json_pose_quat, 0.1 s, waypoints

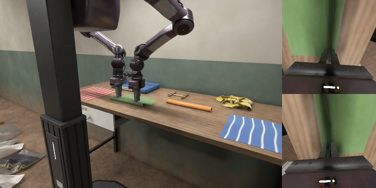R 323 -73 887, 1 0 -100, 100 1 1, 13. L 322 75 888, 0 1 -100, -100 -1 0, 13. Base. Camera -459 -627 1202, 80 54 -28, 56 -83 0
{"right": {"position": [0.323, -0.073, 0.887], "rotation": [0.004, 0.705, 0.709, 0.001], "gripper": 0.013}, "left": {"position": [0.322, 0.075, 0.888], "rotation": [0.003, -0.710, 0.704, 0.003], "gripper": 0.013}, "base": [0.000, 0.000, 0.000]}

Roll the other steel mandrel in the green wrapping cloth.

{"right": {"position": [0.323, -0.073, 0.882], "rotation": [-0.003, 0.705, 0.709, 0.000]}, "left": {"position": [0.322, 0.074, 0.884], "rotation": [-0.001, -0.709, 0.705, 0.003]}, "base": [0.000, -0.001, 0.000]}
